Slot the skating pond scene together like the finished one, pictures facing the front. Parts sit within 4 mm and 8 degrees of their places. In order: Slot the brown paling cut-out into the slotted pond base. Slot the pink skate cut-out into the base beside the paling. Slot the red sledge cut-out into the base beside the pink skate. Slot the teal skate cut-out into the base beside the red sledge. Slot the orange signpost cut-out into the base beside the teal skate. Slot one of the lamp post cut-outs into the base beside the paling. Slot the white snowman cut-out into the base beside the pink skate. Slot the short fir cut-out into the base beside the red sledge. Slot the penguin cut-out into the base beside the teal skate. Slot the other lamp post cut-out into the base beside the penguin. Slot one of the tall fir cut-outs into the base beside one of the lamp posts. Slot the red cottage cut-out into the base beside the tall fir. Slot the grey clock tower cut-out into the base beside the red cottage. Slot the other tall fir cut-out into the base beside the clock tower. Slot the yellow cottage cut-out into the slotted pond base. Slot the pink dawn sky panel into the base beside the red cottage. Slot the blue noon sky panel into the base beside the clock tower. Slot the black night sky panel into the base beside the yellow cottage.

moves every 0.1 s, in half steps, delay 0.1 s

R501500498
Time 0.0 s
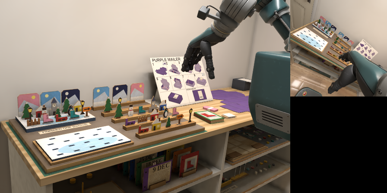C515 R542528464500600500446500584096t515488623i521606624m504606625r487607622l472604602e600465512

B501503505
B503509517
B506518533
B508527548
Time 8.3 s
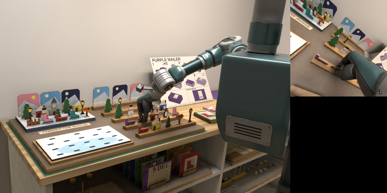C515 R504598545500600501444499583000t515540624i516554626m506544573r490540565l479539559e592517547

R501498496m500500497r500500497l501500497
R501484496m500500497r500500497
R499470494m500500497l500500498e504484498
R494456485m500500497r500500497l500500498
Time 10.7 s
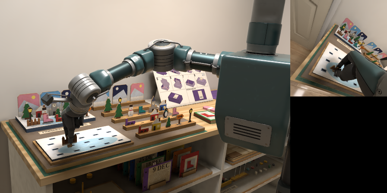C515 R442592465501600501448500586000t515540624i516553626m506545562r490543556l478542550e517522499

R480508470
R493504487
Re503556502
R502500501
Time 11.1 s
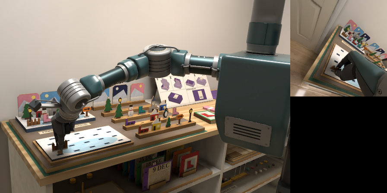C515 R438594459500600501448499586000t515540624i516553626m506545562r490543556l478542550e514525490

hold
hold
hold
hold
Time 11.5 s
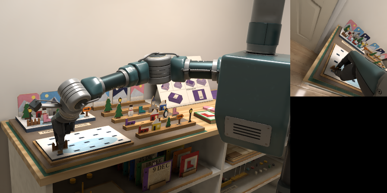C515 R438594460500600501448499586000t515540624i516553626m506545562r490543556l478542550e514532491

hold
hold
hold
R503500500
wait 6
R502500501
R500502503
R499504502e501518498
R500508500e503524500
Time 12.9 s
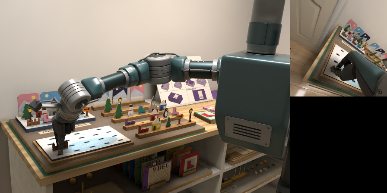C515 R438595460500600501448499586000t515540624i516553626m506545562r490543556l478542550e515532491

R501510498502500501500e501524496
R504508498505500504500e501522496
R505508496506500505500e501522496
R504510495506500505500e502520497
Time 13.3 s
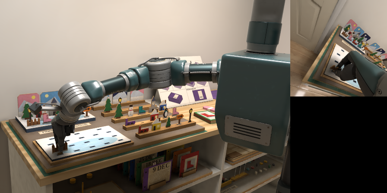C515 R438596460499600502448498586000t515540624i516553626m506545562r490543556l478542550e515537491

R504512495505500504500e501516496
R504512498503500502500
R503510500
hold
